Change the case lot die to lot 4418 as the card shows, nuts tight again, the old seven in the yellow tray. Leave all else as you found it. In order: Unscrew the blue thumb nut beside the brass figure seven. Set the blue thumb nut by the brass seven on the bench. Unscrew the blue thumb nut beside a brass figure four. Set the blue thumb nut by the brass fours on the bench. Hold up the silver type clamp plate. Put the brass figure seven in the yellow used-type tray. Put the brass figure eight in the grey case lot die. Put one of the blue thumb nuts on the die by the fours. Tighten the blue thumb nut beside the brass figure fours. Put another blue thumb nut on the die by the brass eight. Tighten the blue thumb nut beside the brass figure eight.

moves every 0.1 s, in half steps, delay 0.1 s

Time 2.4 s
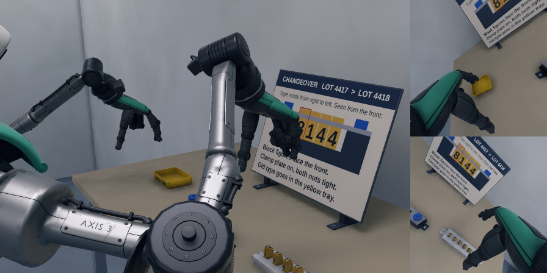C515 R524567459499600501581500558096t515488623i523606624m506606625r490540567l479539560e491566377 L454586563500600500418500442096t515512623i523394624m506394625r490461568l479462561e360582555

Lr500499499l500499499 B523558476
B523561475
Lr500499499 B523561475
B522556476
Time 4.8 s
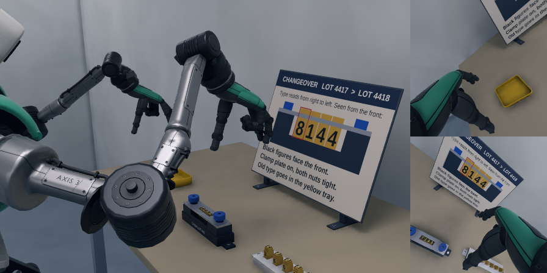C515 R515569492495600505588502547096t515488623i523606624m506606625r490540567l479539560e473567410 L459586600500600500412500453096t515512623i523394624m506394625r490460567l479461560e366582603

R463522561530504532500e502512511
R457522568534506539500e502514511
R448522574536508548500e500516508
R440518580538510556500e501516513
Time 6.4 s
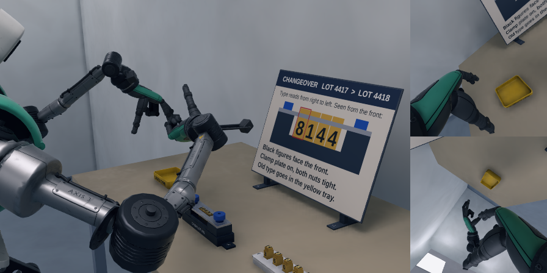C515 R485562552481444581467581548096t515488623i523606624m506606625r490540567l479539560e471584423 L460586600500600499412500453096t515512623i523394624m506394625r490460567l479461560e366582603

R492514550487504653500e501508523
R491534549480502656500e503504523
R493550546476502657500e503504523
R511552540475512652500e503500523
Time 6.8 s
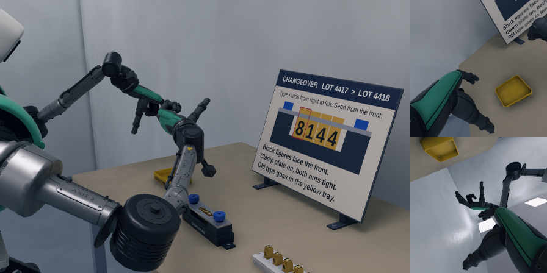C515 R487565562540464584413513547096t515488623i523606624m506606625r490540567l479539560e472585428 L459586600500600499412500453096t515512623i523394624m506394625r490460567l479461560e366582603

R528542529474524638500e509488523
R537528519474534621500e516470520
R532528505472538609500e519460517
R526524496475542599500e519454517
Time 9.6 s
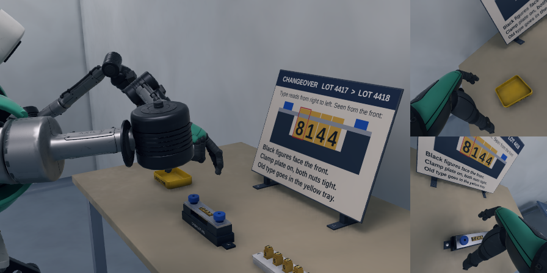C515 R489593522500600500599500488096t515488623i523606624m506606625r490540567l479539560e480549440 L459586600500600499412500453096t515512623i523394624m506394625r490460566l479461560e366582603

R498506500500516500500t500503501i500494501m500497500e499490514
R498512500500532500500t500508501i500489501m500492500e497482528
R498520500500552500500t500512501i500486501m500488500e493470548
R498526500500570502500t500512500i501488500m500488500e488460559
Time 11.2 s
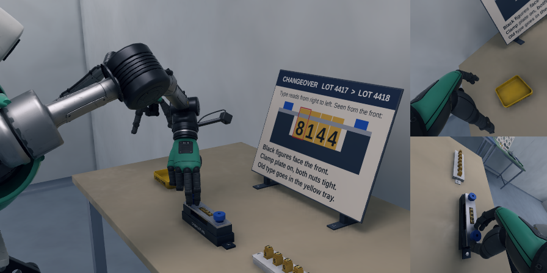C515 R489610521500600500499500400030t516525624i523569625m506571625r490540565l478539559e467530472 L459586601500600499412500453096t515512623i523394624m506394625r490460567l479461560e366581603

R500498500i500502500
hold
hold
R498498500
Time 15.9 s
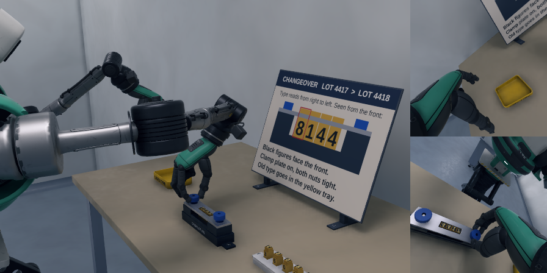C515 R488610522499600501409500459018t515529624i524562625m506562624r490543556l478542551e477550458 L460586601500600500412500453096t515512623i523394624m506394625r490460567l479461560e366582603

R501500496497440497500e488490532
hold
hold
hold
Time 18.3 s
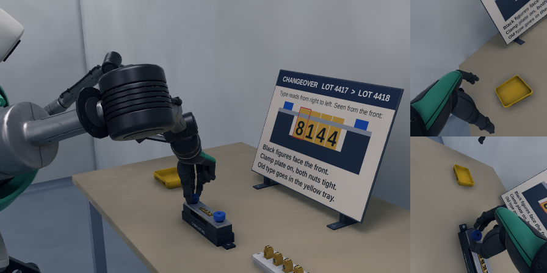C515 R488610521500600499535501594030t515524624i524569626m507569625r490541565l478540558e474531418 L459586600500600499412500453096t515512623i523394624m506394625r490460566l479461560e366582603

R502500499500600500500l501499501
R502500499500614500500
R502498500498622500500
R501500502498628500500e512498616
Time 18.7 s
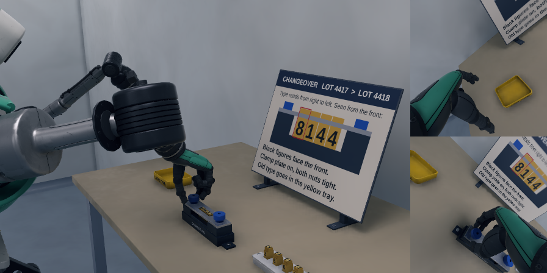C515 R489610521499600500587500549030t515524624i524569626m507570625r490540566l479539560e477538423 L460586600500600500412500453096t515512623i523394624m506394625r490460566l479461560e366582603

R500502502498630500500e502492624
R500500500498630500500e492494621
R500498500498630500500
R498502501498630501500e479502608
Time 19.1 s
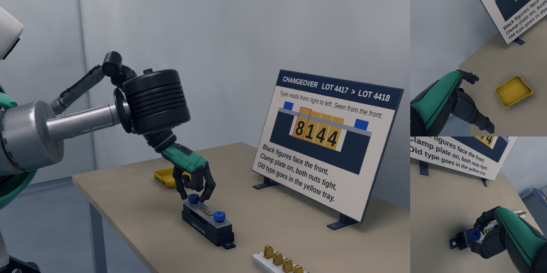C515 R489610521501600501593500463030t515524624i524569626m507569625r490540566l479539560e478537446 L460586600500600500412500453096t515512623i523394624m506394625r490460566l479461560e366581603

R498500501497628503500e466474601
R499496504498612501500e468476577
R497492503500586502500
R494498499500568502500
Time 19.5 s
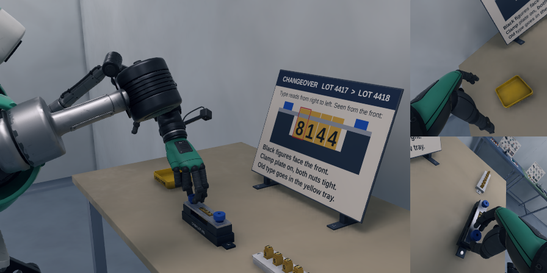C515 R489609522501600500537499407030t515524624i524569626m507569625r490540566l479539560e473535464 L460586601500600499412500453096t515512623i523394624m506394625r490460566l479461560e366582603

R496500499500562502500e475476535
R500500500500548502500e461446542 Le500502500
R503496503502526500500
hold
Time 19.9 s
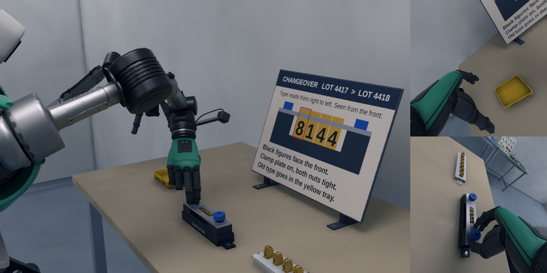C515 R488610522500600499501499400030t515524624i524569626m507569625r490540566l479539560e468532472 L460586600500600500412500453096t515512623i523394624m506394625r490460566l479461560e366582603

hold
R500498498
hold
hold
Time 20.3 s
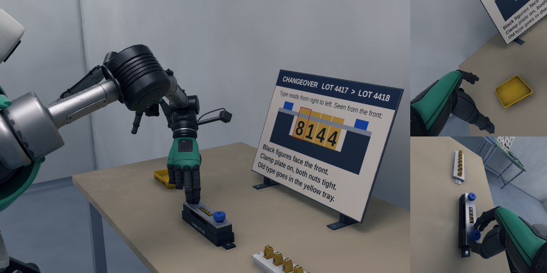C515 R488609522500600500499500400030t515524624i524569626m507569625r490540566l479539560e468530472 L460586600500600500412500453096t515512623i523394624m506394625r490460566l479461560e366582603

R498500500500498500500t500504500i500494499m500495500
R500500500500496500500
R500498500500492498500t500504500i500495500m500495500
R500498500500490498500t500504500i500501500m500495500
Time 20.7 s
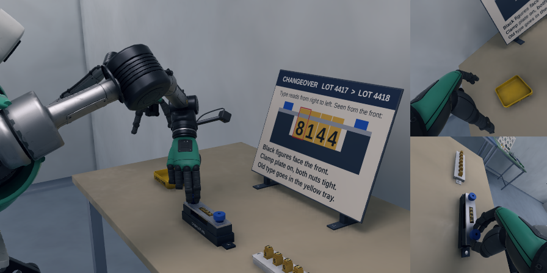C515 R488609522500600500501500400023t515527624i524565625m507565625r490540566l479539560e468530472 L459586600500600499412500453096t515512623i523394624m506394625r490460566l479461560e366582603

R500498500500480500500t500504499i499498499m500498499
R500500500500466500500t501514496i499493498m499494497r500501498l500500498e495482495
R500502498498430500500t502519494i498490497m499492496r500500497e503480480
R501502496498396500500i499490497r500500497l501500497e518484449
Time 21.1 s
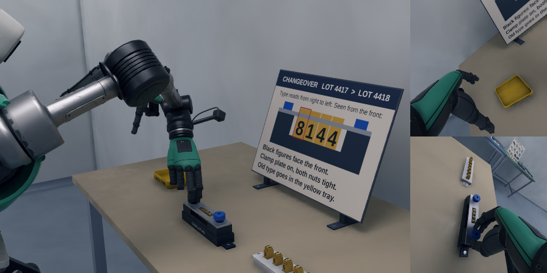C515 R488609522500600500519500402020t515529624i524565625m506564625r490540565l479539559e467528472 L459586600500600499412500453096t515512623i523394624m506394625r490460566l479461560e366582603

R501500496500376500500t501519494i499489497m500491497r500500497
R501500496500372500500t502522493i499488497m500490497r500500497l501501497
R500500498500372498500t502524491i498487496m500490496r500500497
R500502498500372498500t502526490i498486495m500490495r500500497l500500498
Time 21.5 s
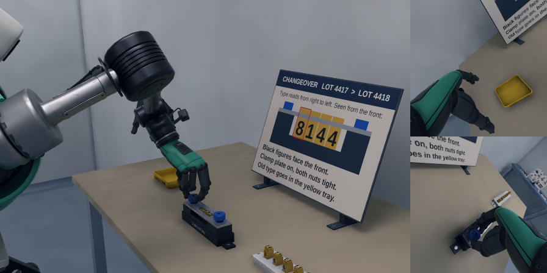C515 R488609521500600500586500450018t515530624i524564625m506562625r490540561l479540555e470524460 L459586600500600499412500453096t515512623i523394624m506394625r490460566l479461560e366582603

R498502500500372500500r500500497l500500498
R496502499500372500500m500489495l500500498e517520377
R496500501500372500500e517548368
R496500501500374500500t504524491r499501499l500501498
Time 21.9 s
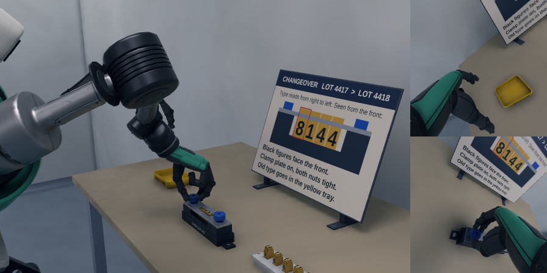C515 R489610521500600499594500535018t514531623i525565625m506564625r491540558l479540553e473523438 L460586600500600499412500453096t515512623i523394624m506394625r490460566l479461560e366582603

R498500501502392500500
R496498501502412500500
R496498501502424500500i497485495m499487494r500501499l500501499
R495498503502426500500
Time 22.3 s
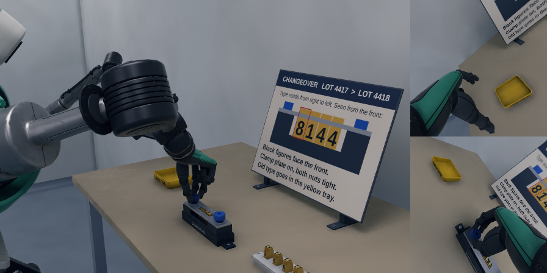C515 R489610521501600499547500588018t513531623i525564625m506564625r490541557l479541551e474530420 L460586600500600499412500453096t515512623i523394624m506394625r490460566l479461560e366582603

R497498503502428500500
R498498501500430502500t507524491r500502499
R498498501500428502500
R498498501500418502500
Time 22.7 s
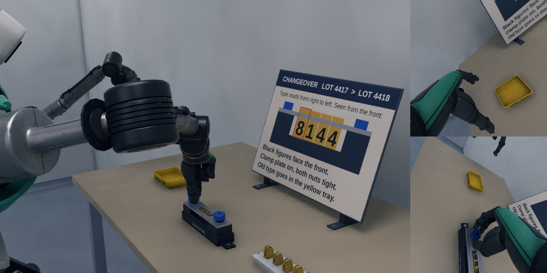C515 R489610521501600499499501600018t514531624i524564625m505563624r490542556l478542551e475536418 L460586600500600500412500453096t515512623i523394624m506394625r490460566l479461560e366582603

R498498501500406502500
R496498501498394501500e519538568
R496498501498382500500
R496498501498374500500t503525491i497485495m501489496e510520613
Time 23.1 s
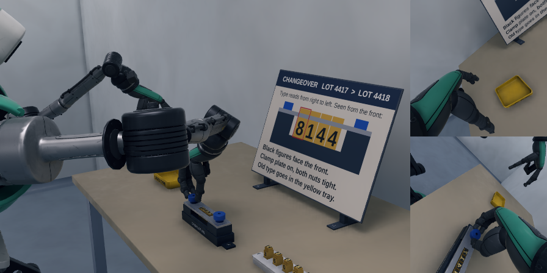C515 R489610521501600499437501578018t516530624i524564625m505562624r490543556l478542550e478547425 L460586600500600500412500453096t515512623i523394624m506394625r490460566l479461560e366582603

R496500501498370500500
R496498499498370500500e492506630
R496500499496370499500
R498500500496372499500
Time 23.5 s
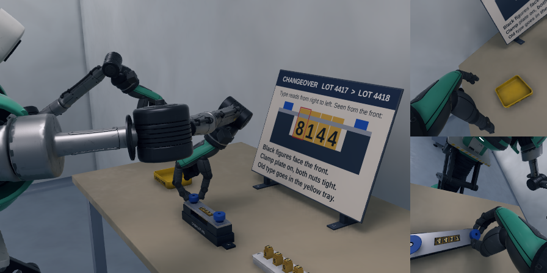C515 R489609522500600501400500500018t515530624i524564625m506562625r490543556l478542550e479550448 L460586601500600500412499453096t515512623i523394624m506394625r490460566l479461560e366582603

R499500498497372497500e473492590
R500498498497398497500
R500498498497444497500
hold
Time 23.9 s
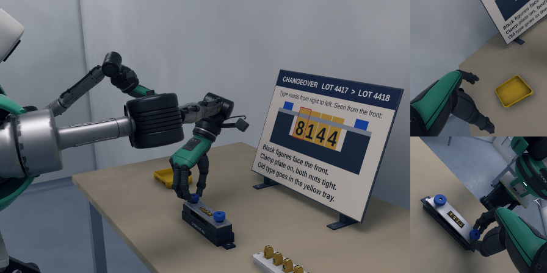C515 R488609522500600500428500430018t516530624i524564625m506562625r490543556l478542550e475549465 L459586601500600499412500453096t515512623i523394624m506394625r490460566l479461560e366582603

Rt501519494i498489497m500494497
Rt501518494i498490497
Rt501515496i499492498m500495498
R500500498500504500500t500505499i500497499m500498499
R500498498500510500500t500499500i501500500m500499500
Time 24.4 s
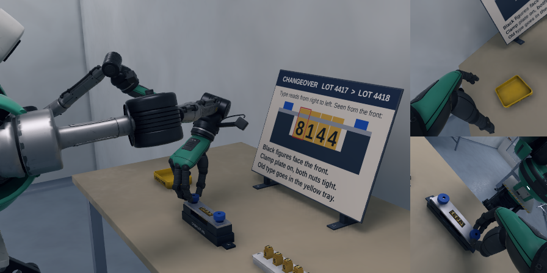C515 R488609522500600500430500428019t516529624i523564625m506562625r490543556l478542550e474549467 L459586600500600499412500453096t515512623i523394624m506394625r490460566l479461560e366582603

R502498499500522500500i500501500m500501500
R502500500500538500500t501499500i500502500m500502500
R500500498502572500500t501498500i499503500m500502500e515502460
R500500498502606500500t501496500i500504500m500503500
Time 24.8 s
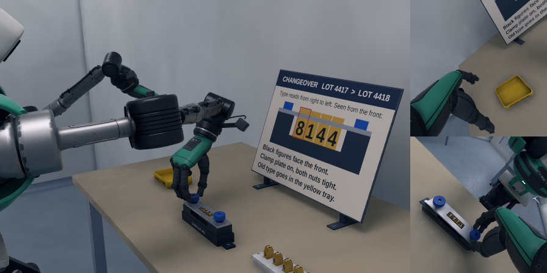C515 R488609522500600499421500439023t515527624i524566625m506565625r490543556l478542550e475550465 L459586600500600499412500453096t515512623i523394624m506394625r490460566l479461560e366582603

R500498498502626500500i500502500e527500402
R499498498501630502500t500498500m500503500r500498504l500499503
R499498498503630503500t499500500m500502500r500499504e514490372
R499496498504628501500r500498507l501498506
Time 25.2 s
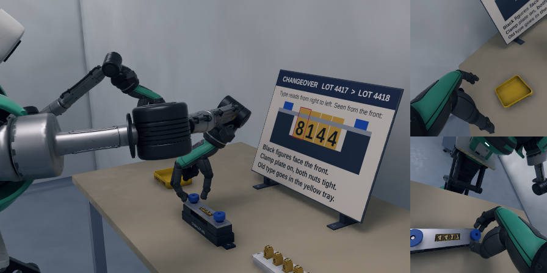C515 R489610522501600499401501513030t516524624i524569625m506568625r490543557l478541551e479550448 L460586600500600499412499453096t515512623i523394624m506394625r490460566l479461560e366582603

R499496498504628501500m500501500r500500504l500499503
R498498500504626501500r500500503e484470394
R498498500506612501500r500500502l500500502
R496498501504596501500e479442448
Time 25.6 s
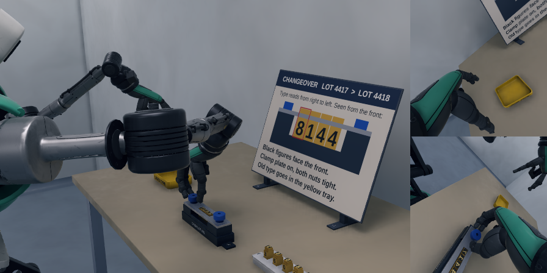C515 R489610521501600498448502585030t515524624i524569625m506569625r490541563l478540556e478546425 L459586600500600499412500453096t515512623i523394624m506394625r490460566l479461560e366582603

R496498501504584501500r500500502
R496498501502576500500r500500502l500500502
R496500499501572502500r500499501e487452503
R496500499500570502500r500499501l501500501e494478499
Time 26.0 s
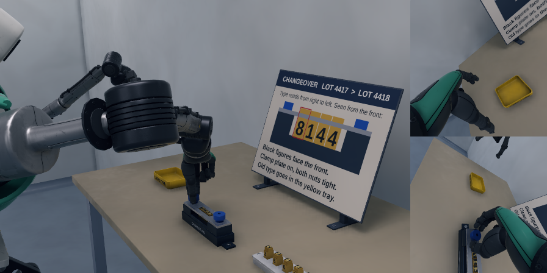C515 R489610521500600499507501600030t515524624i524569625m506569625r490541565l478540558e475535418 L459586600500600499412500453096t515512623i523394624m506394625r490460566l479461560e366582603

R496502499500574502500e505516497
R500500500500586500500e517550506
R502500499500600500500
R502500499500614500500
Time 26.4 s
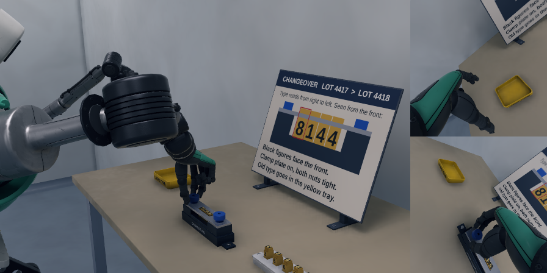C515 R488610521499600499555501583030t515524624i524569625m506570625r490540566l479540559e475536419 L459586600500600500412500453096t515512623i523394624m506394625r490460566l479461560e366582603

R501498502500624498500
R500500502498628500500e511498620
R500500500498630500500e501494626
R500498500498630501500e492496621
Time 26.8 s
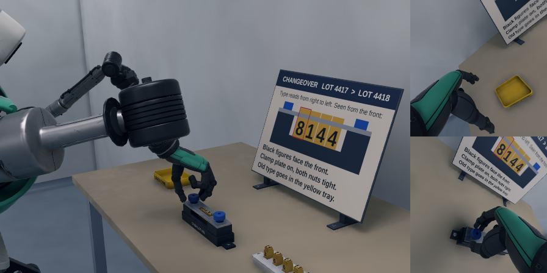C515 R489610521500600501599500516030t515524624i524569625m506570625r490540566l479540559e478538434 L459586600500600500412500453096t515512623i523394624m506394625r490460566l479461560e366583603

R500500502498630501500
R498500501498630501500e475492605
R496502501497628503500e465470599
R498494501498608501500
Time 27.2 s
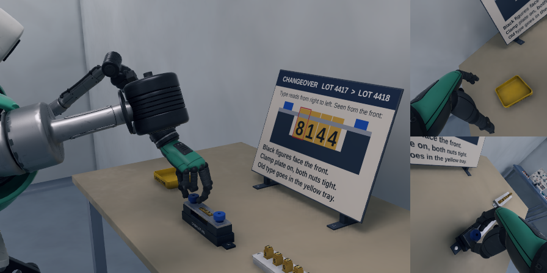C515 R489610521500600501575500433030t515524624i524569625m506569625r490540566l479540559e476538456 L459586600500600500412500453096t515512623i523394624m506394625r490460566l479461560e366582603

R498496501500584502500e486508544
R498498501500566502500
R498500501500560502500e474474541
R498500500500546502500e461448542 Le502502499
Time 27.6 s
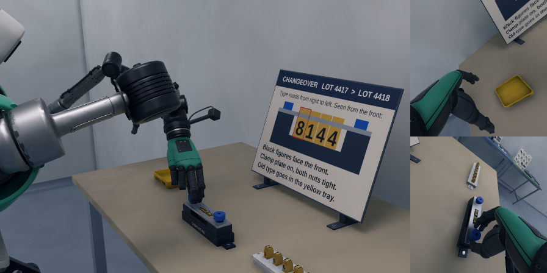C515 R488609522501600500520500402030t515524624i524569625m506569625r490540566l479540559e472537467 L459586601500600499412500453096t515512623i523394624m506394625r490460566l479461560e366582603

R501494502502526500500
hold
R500500498500500500500
hold
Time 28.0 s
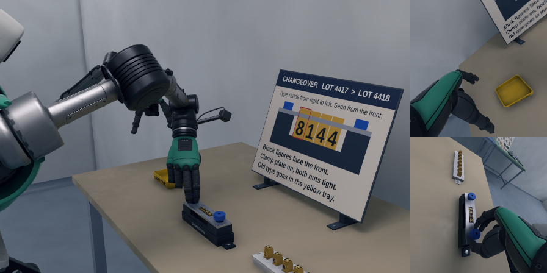C515 R488609522500600500499500400030t515524624i524569625m506569625r490540566l479540559e468530473 L459586601500600499412500453096t515512623i523394624m506394625r490460566l479461560e366582603

Rt500503500i500497500m500497500
R498498500500498500500t500505500i500495500m500495500
R500498500500494500500t500505500i500495500m500495500
R500500498500492500500t500504500i500495500m500495500
